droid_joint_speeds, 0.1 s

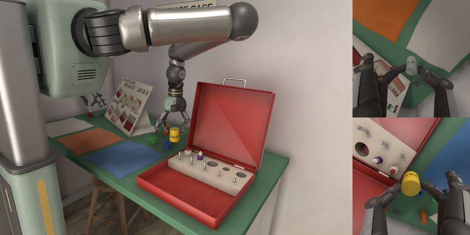R joints 102 49 -117 133 -71 -6 44, 373 -216 144, 0 0 -100, -61 79 0, 36, tips 0 -29 145, 23 80 145, 0 25 146, -23 80 145. L joints 108 83 -121 119 -78 -5 61, 380 440 140, 0 0 -100, -44 90 0, 20, tips 0 20 145, 23 -85 143, 0 -17 146, -23 -85 143. Torso joints 772. Base. Camera -305 -751 481, 75 58 -31, 62 -78 2

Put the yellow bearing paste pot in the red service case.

[0.09, 0.72, -0.11, 0.02, -0.08, -0.04, -0.90, 0.83, 0.000, 0.000, 0.000, 0.000, 0.000, 0.000, 0.000, 0.000, 0.000, 0.000, 0.000, 0.000, -0.12, -0.24, 0.09, 0.55, 0.01, -0.12, 0.35, 0.96, 0.000, 0.000, 0.000, 0.000, 0.000, 0.000, 0.000, 0.000, 0.000, 0.000, 0.000, 0.000, 0.000, 0.000, 0.000, 0.00]
